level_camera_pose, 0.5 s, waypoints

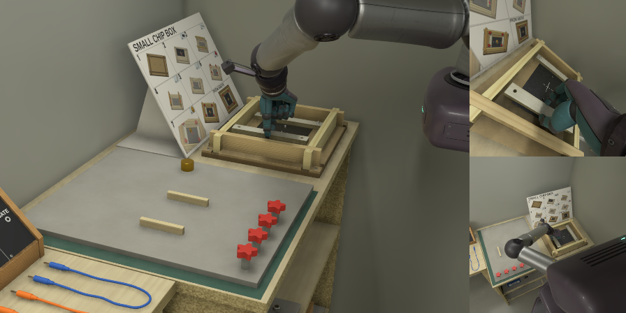R 111 564 1426, 0 100 0, 34 0 94, 13, tips 15 26 124, 15 64 125, 7 45 63, -10 42 56, -22 42 51. Base. Camera 630, 2 41 91, 100 -4 0
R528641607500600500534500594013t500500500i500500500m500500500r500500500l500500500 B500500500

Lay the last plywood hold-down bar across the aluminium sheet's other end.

R528642607501600500534500594000t501513497i502488496l501499501
